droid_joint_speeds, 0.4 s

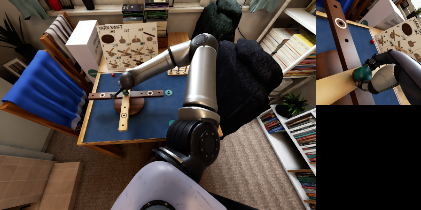R joints 127 65 33 119 50 53 -93, 490 -256 135, 0 0 -100, 95 -31 0, 24, tips 13 20 104, 20 57 105, 5 56 105, -8 34 52. Torso joints 749. Base. Head -52 59. Camera 92 -55 665, 32 -40 -86, -78 -62 0

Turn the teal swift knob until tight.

[-0.04, -0.06, 0.03, 0.00, 0.00, 0.11, 0.19, 0.88, 0.000, 0.000, 0.000, 0.000, 0.000, 0.000, 0.000, 0.000, 0.000, 0.000, 0.000, -0.007, 0.000, 0.000, 0.000, 0.000, 0.00, 0.00]
